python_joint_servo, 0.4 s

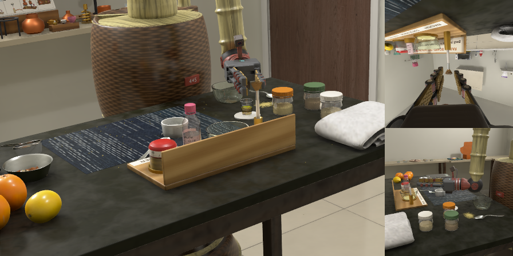R joints 0 17 88 69 -142 85 -3, 610 -165 133, 79 -61 0, 61 79 1, 30. Torso joints 253. Camera 1656 -1291 540, -71 63 -32, 68 73 -6
arm.servo_j([-0.007, 0.295, 1.529, 1.210, -2.478, 1.488, -0.056])
arm.gripper.move(0.030)
torso.move(0.253)

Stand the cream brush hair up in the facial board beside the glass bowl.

arm.servo_j([-0.117, 0.040, 1.532, 1.468, -2.364, 1.502, -0.062])
arm.gripper.move(0.071)
